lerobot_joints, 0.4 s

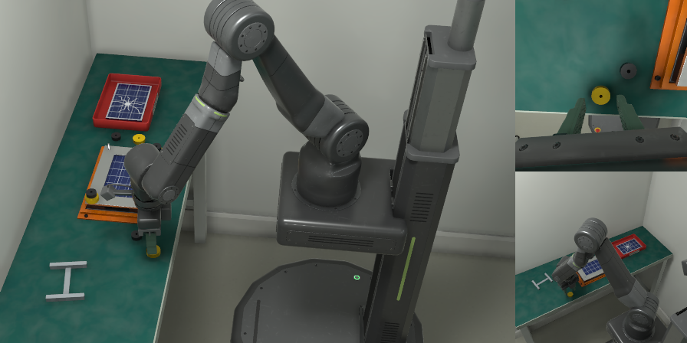R joints -37 43 101 0 36 29, 445 204 43, 0 -1 -100, 14 -99 0, 46. Torso joints 410. Base. Camera 167 1401 1376, 3 -74 -68, -100 -8 4
{"j1.pos": -36.6, "j2.pos": 43.2, "j3.pos": 100.6, "j4.pos": -0.3, "j5.pos": 36.4, "j6.pos": 28.7, "grip.pos": 42, "t1.pos": 409.5, "forward.pos": 0.0, "left.pos": 0.0, "turn_left.pos": 0.0}

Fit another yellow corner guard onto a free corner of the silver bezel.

{"j1.pos": -36.3, "j2.pos": 45.8, "j3.pos": 100.8, "j4.pos": 0.5, "j5.pos": 33.5, "j6.pos": 27.8, "grip.pos": 42, "t1.pos": 409.5, "forward.pos": 0.0, "left.pos": 0.0, "turn_left.pos": 0.0}
